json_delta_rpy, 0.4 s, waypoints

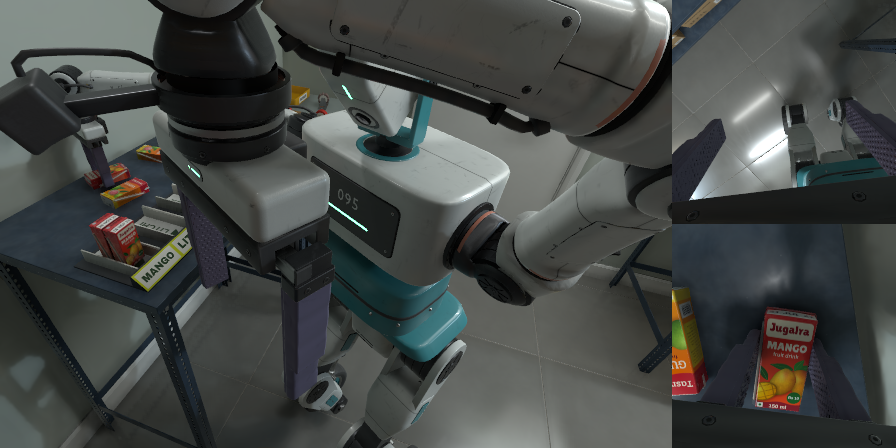R 379 -717 15, 0 0 -100, 12 -99 0, 49. L 412 157 313, 0 0 -100, 0 -100 0, 128. Base. Camera 502 343 573, -55 -57 -61, -75 66 6

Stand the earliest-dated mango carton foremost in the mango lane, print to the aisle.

{"right": {"position": {"x": 9.7, "y": 2.5, "z": 43.5}, "rotation": {"roll": -3.7, "pitch": 2.0, "yaw": -8.4}, "grip": 0.37}, "base": {"forward": -0.2, "left": 0.0, "turn_left": 0.0}}
